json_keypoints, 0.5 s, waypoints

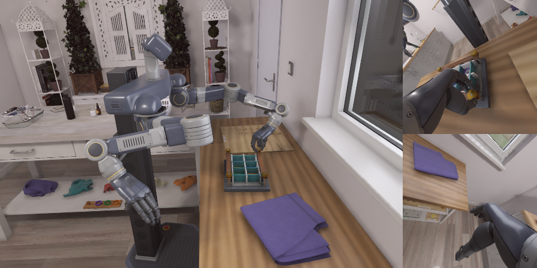R 140 -526 202, 0 0 -100, 96 -27 0, 96, tips 15 -12 123, 21 106 124, 4 106 125, -13 107 122, -28 104 102. L 513 161 92, -3 -2 -100, 87 50 -4, 18, tips 16 -30 124, 23 -64 125, 5 -63 124, -10 -42 57, -22 -41 51. Base. Camera 474 -1163 755, -18 90 -40, 98 18 -5
{"right": {"points": [139.9, -526.1, 322.1, 84.1, -510.5, 202.0, 195.9, -541.4, 202.1], "thumb": [15.0, -12.0, 123.1], "index": [21.1, 105.7, 124.2], "middle": [4.0, 106.3, 125.3], "ring": [-12.5, 106.7, 121.6], "little": [-28.1, 104.4, 102.2]}, "left": {"points": [516.5, 163.4, 211.8, 529.1, 170.5, 91.1, 496.0, 151.4, 92.6], "thumb": [16.2, -30.2, 123.6], "index": [23.5, -63.8, 124.9], "middle": [4.9, -63.1, 124.4], "ring": [-9.9, -42.3, 56.6], "little": [-21.8, -40.7, 51.3]}, "base": [0.0, 0.0, 0.000]}

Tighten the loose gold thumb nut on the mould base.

{"right": {"points": [139.8, -527.0, 321.7, 84.0, -511.3, 201.7, 195.8, -542.2, 201.7]}, "left": {"points": [515.7, 159.6, 212.2, 523.2, 160.0, 91.8, 499.4, 159.8, 92.7], "thumb": [16.5, -53.9, 114.7], "index": [22.2, -52.9, 120.9], "middle": [5.7, -52.9, 120.2], "ring": [-9.9, -43.2, 55.8], "little": [-21.9, -42.1, 51.2]}}
